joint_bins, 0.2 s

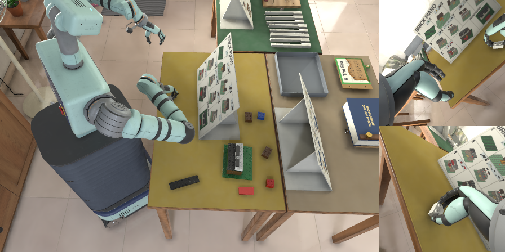R joints 54 28 -75 119 59 -127 142, 384 -22 804, 0 1 -100, 100 -10 0, 27, tips 13 20 104, 18 59 106, 4 60 105. L joints 55 79 -47 128 86 -66 50, 447 202 959, 0 0 -100, -82 57 0, 39, tips 12 -13 104, 18 -65 105, 3 -65 105. Torso joints 237. Base. Camera -3 -830 2014, 27 44 -86, 85 -53 0

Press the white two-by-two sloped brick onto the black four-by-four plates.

130 129 131 131 135 122 130 39 128 128 128 128 128 128 128 128 128 128 128 128 128 128 128 128 124 128 128 128 128 128 128 128 128 128 129 128 128 128
